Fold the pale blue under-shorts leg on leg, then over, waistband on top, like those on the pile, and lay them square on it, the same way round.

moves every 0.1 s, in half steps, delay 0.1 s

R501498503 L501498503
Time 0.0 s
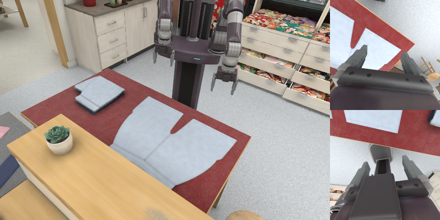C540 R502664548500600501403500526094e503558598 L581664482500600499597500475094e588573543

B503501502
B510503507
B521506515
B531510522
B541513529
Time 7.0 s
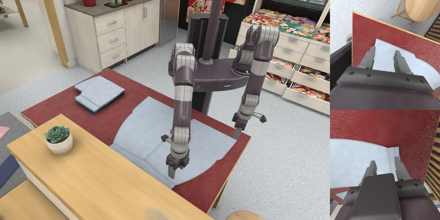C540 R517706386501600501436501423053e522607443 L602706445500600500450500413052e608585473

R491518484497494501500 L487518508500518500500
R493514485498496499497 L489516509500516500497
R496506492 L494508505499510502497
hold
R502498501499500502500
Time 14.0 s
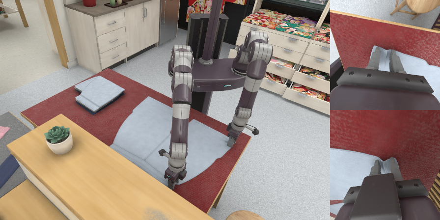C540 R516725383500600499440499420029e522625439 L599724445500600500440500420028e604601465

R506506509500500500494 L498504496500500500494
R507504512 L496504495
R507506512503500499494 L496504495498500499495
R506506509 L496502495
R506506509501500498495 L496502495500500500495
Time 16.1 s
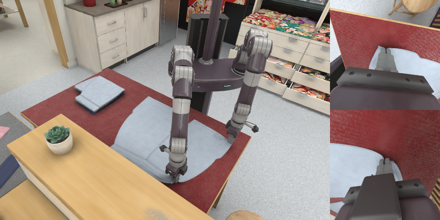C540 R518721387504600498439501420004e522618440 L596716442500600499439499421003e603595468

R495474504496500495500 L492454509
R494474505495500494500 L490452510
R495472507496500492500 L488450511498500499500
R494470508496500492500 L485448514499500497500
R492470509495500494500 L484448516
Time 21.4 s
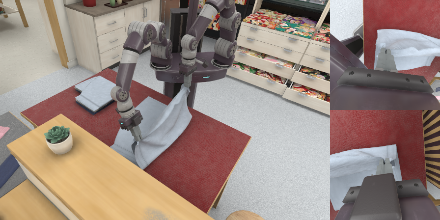C540 R473691421534591475440501420004e474590480 L533662491507600495439500421003e568561531

B473473499
B482482500
B491492500
hold
hold
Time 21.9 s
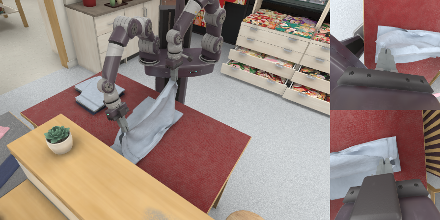C540 R459691432534591475440501420004e460589491 L518662503507600494439500421003e554561542

hold
hold
hold
hold
hold
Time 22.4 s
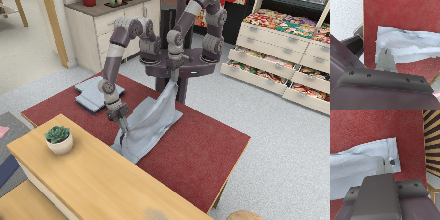C540 R459691431534591475439501420004e460590491 L519662502507600495439500421003e554561542

hold
hold
hold
hold
hold
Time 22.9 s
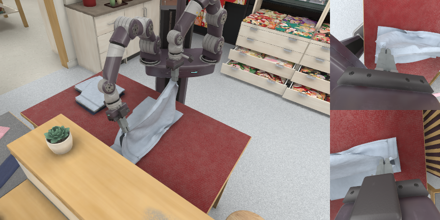C540 R459691431534591475439501420004e460590491 L519662502506600495439500421003e554561542

hold
hold
hold
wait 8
R504498501 L504498501 B499499500
R506498499 L506498499 B498498500
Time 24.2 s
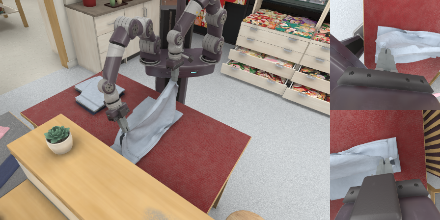C540 R459691431534591475439501420004e460590491 L519662502506600495439500421003e554561542

R507496497 L507498497 B497498500
R507496497 L508498498 B497497500
R511498495 L512498496 B496496500
R513498495 L513498495 B495495500
R515498493 L512498493 B494495500
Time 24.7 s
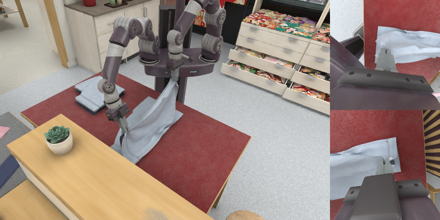C540 R459691431534591475439501420004e459590492 L519662502506600495439500421003e553561543

R515496493 L515498493 B494494500
R517498492 L517498490 B493494500
R520498489 L518498488 B492493499
R521498487 L520498489 B492492499
R521496487 L521498490 B491491500
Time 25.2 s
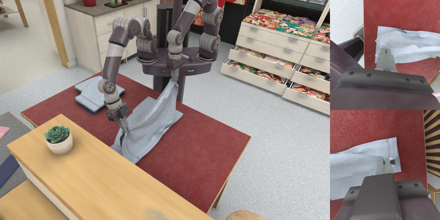C540 R460691431534591476439501420004e458591493 L519662502506600495439500421003e551561545

R521498487 L522500486 B491491500
R523498487 L523498484 B490491500
R525496485 L525498485 B490491500
R526496484 L525498485 B489490500
R526496484 L526498484 B488489499
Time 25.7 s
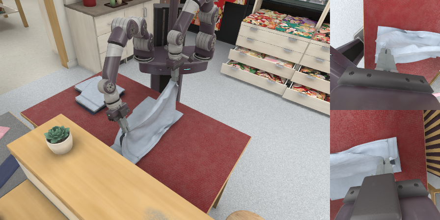C540 R460691431534591476439501421004e455592495 L519662502506600495439500421003e548561548

R526498484 L526498484 B488489500
R527498482 L526498484 B488489500
R530496481 L530498481 B488489500
R530498481 L531498480 B487488499
R530496481 L530498481 B487488500
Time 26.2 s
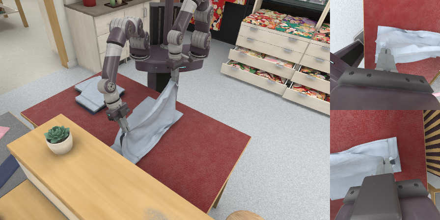C540 R459691432534591476439501421004e453594498 L519662502506600495439500421003e544561551

R528496483498500499500 L528498483 B487488500
R530496481 L528498483 B487488500
R531498480 L530500481 B487488499
R531498480 L528498480 B487488499
R530498481 L528498480 B488488500
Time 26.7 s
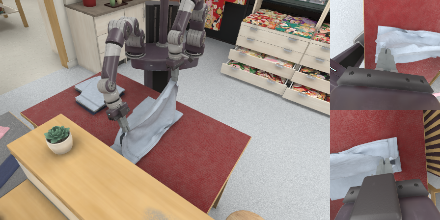C540 R459691432534591475439501421004e449597501 L519662502506600495439500421003e539562554

R528496480 L530498481 B488488500
R530498481 L530500481 B487488500
R528498483 L527498482 B487488500
R527496485 L526496484 B488489500
R526496484 L527498482 B488489499
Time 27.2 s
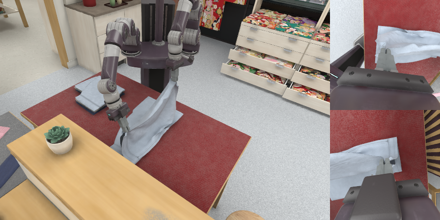C540 R459691432534591475439501421004e446601505 L519662502506600495439500421003e534562557

R527498482 L527500482 B489490499
R526498484 L526498484 B489490500
R523496484 L525498485 B490490500
R522496486 L523498487 B490490500
R522496486 L521498487 B490491500
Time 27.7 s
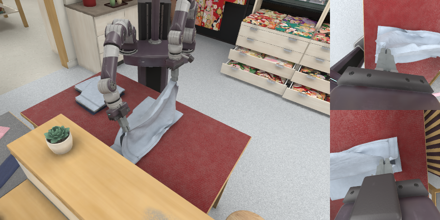C540 R459691432534591475439501421004e443605507 L520662502506600494438500421003e530563559

R521500487 L519498486 B491492500
R520496489 L520498489 B492492500
R518498491 L520498489 B492493500
R517498490 L517498490 B492493500
R515498493 L513498492 B494494499
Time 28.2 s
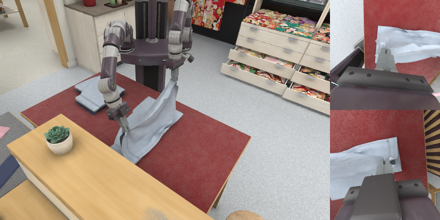C540 R459691432534591475439501421004e441609510 L519662502507600494438500421003e526564561

R513496495 L513498495 B495495499
R512498493 L512500493 B495496500
R512498493 L511500495 B495496500
R508496498 L508498498 B496497500
R506496499 L506496499 B498497500
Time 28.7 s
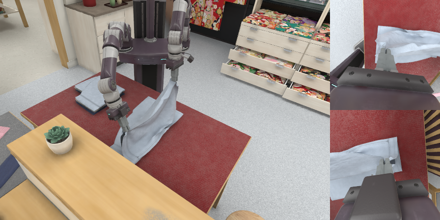C540 R459691432534591475439501421004e440612511 L519662502507600494438500421003e524565562

B498498500
R503500499 L503500499
hold
L503498502
hold
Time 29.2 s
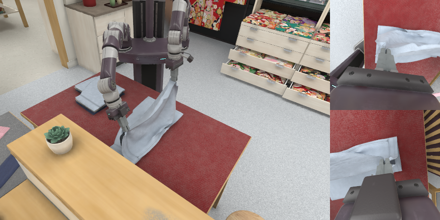C540 R459691432534591475439501421004e439613512 L519662502507600494438500421003e524565562

hold
hold
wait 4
R499500504498500499500 L495502507
R498504503 L490504510499498497500
R497506505497500498500 L485506514498498496500
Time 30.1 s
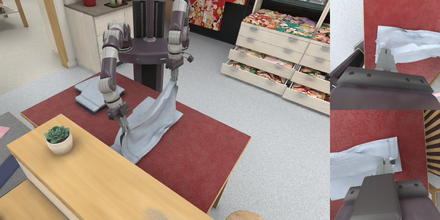C540 R459691432534591475439501421004e439612512 L519662503507600494438500421003e524565562

R495506504 L481508516496500495500
R495506504497500498500 L481510516496500495500
R497508505497500498500 L479512517496500495500
R495510504496500495500 L478514519496500495500
R495512504 L478516519496500495500
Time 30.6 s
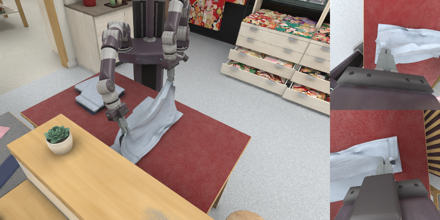C540 R458694433536589472439500421004e438612512 L514665506511599491439500421003e520565564

R495514504498500496500 L476518520496500495500
R498514503495502497500 L475520522495500494500
R497514505495502497500 L475522522495500494500
R495512504496500495500 L474524524495500494500
R495514504496500495500 L474528524495500494500
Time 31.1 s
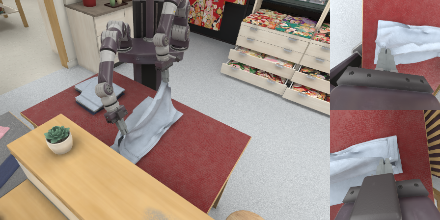C540 R457698433539587469438500421004e436614512 L508671511517598487439500421003e516566565

R496516502496500495500 L474530521493500493500
R498516503496500495500 L474532521493500493500
R498516503495500494500 L474532521495500494500
R499516502495500494500 L476534520495500494500
R499518502496500495500 L476536520494500491500
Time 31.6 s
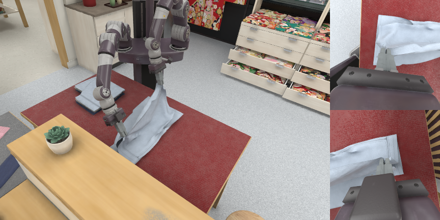C540 R456702433543584466439500421004e434617512 L500679516524595482439500421003e508570564

R499516502496500495500 L479538520494502491500
R497516501495500494500 L480538518493502493500
R500516500495500494500 L481540516493500493500
R500516500496500495500 L481540516493500493500
R500514500496500495500 L483540515495500494500
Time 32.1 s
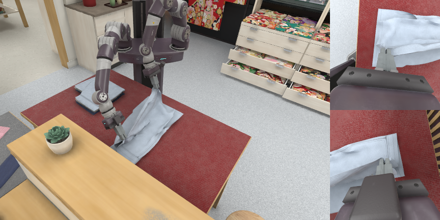C540 R455708433548580463439500421004e432622512 L494690520531592476439500421003e499578563

R502514501496500495500 L485540514495500494500
R501512503496502495500 L488538514496500492500
R498512503495502497500 L489536512495500494500
R496510502495500497500 L490536510495500494500
R496510502496500495500 L492536509495502494500
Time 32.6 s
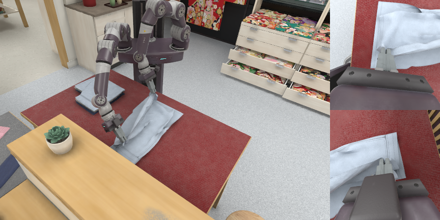C540 R455712433551576460439500421004e431626512 L490701523537588472439500421003e490588562

R496508502496500495500 L494534508495500494500
R498508503496500495500 L494530508495500494500
R501508503 L495528507496500495500
R501506503497500498500 L495526507496500495500
R499506502497500498500 L498524506
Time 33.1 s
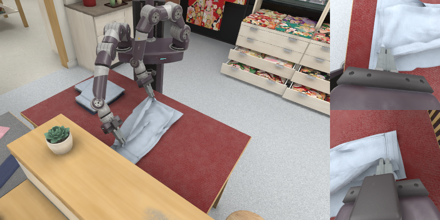C540 R454715433554573458439500421004e429630512 L488710525543584468439500421003e483597561

R499504502497500498500 L499522504497500498500
R499504502 L499520504497500498500
R499502502498502499500 L499516504
R501500503499502497500 L501508503498502499500
R502498501
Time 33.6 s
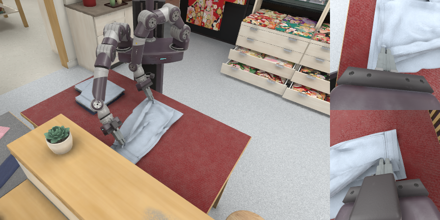C540 R453717433555571457439500421004e428632512 L487716525545582465439500421003e479604561

hold
hold
R503494499 L504490501
R506488499497500501500 L508480498503498499500
R507484497 L512474496
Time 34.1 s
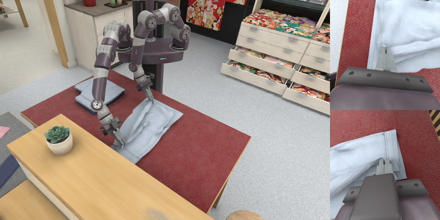C540 R453717433556571457439500421004e428632512 L487716525545582464439500421003e479604561

R508482498 L515472493
R509482497498502499500 L518472491
R511482495 L520470489
R513480492499502497500 L522468489502500501500
R516478491498504496500 L525466485
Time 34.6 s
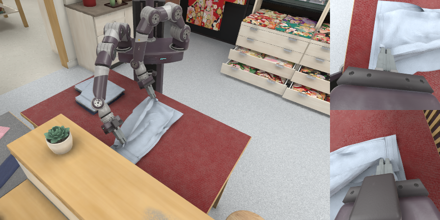C540 R455713432556570455438499421004e429630512 L491709523545582466439501421003e484597560

R517480492 L527464485
R516478491498504499500 L528462483500500500500
R516476491498504499500 L531462480
R518476491497506498500 L534460479502500501500
R520476489497506498500 L535460478
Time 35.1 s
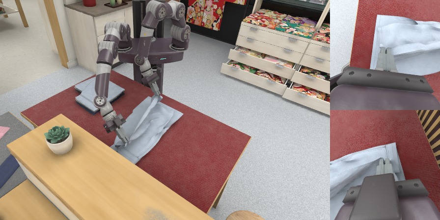C540 R459708429556568453436500423004e432627512 L498699518544583466439501421003e492589559

R521476487498506496500 L537460477
R521474487498506496500 L539458475499500502500
R521474487497508498500 L539456475
R523474487497508498500 L540456474502498501500
R523474487497508498500 L542458473
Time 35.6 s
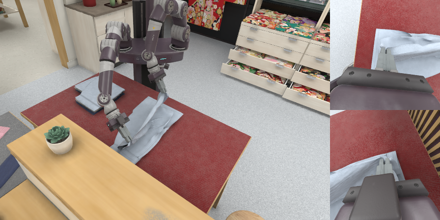C540 R464702425555565448431500427004e435624512 L507689511543584467439500421003e502581559

R522474486497508498500 L542458473500500500500
R523476487497508498500 L542458473500500500500
R523474487497508498500 L541458472
R523474487497508498500 L542458471502500501500
R522476486497510498500 L542460473
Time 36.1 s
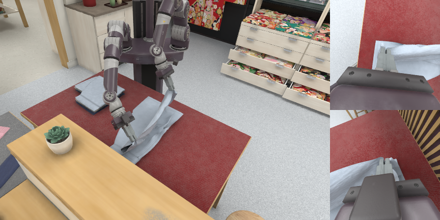C540 R470696421552563443426500433004e439622513 L518678503542585468439501421003e511574560

R522478486497510498500 L542460473
R521478487497508498500 L540462474500500500500
R522478489497508498500 L540462474
R521478487497510498500 L539466475499500502500
R520480489497510498500 L536468476
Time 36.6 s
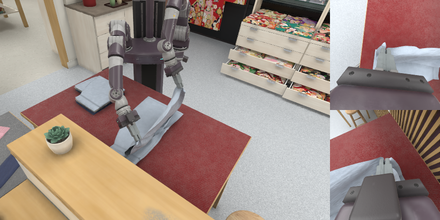C540 R475690416549561437421499439004e443620513 L529668495541586469439501421003e518570560

R518480491498508499500 L532468478500500500500
R517482490498508499500 L531470480
R516484491498508499500 L530472481500498500500
R515486493497506498500 L527474482
R512486493497506498500 L526478484500500500500
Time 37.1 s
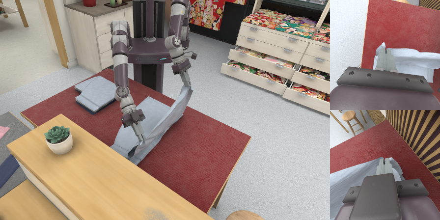C540 R480686413544559432416500445004e447619513 L538660489540586470439500421003e523568560

R512486493498506499500 L523478487
R511488495 L520482489500500500500
R509490497498504499500 L516484491
L509490494
hold
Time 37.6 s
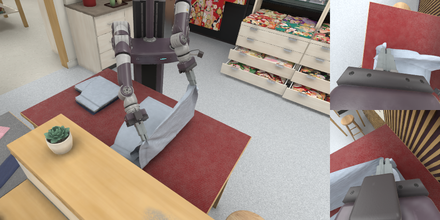C540 R483683410542557430414500449004e450619513 L544655485540587470439500420003e526567559

L501498503
hold
hold
hold
L498498503
